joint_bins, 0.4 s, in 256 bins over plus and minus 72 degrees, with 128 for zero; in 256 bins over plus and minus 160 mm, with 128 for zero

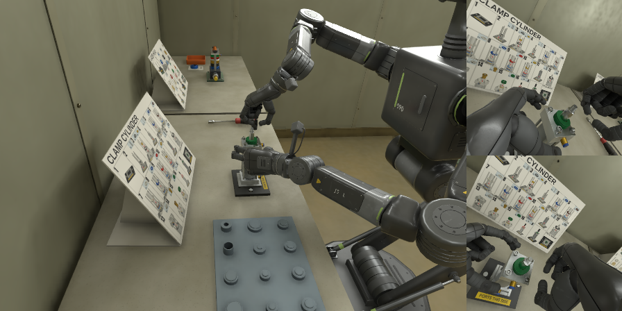R joints 113 25 -107 103 68 -78 93, 524 -72 190, 0 0 -100, 98 -20 0, 5, tips 18 33 107, 18 61 108, 6 43 73, -10 40 66, -22 40 59. L joints 63 42 -75 100 52 -14 94, 543 -1 146, -1 -94 -34, -100 1 0, 79, tips 15 -1 124, 24 -96 126, 6 -93 126, -10 -41 61, -22 -40 55. Torso joints 272. Base. Camera 683 778 614, -9 -85 -53, -100 9 2

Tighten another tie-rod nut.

128 128 128 128 128 128 128 12 128 128 128 128 128 128 128 128 128 128 128 128 128 128 128 148 140 103 129 153 144 116 202 128 127 128 128 129 128 128 128 127 128 128 129 128 128 129 128 128 128 128
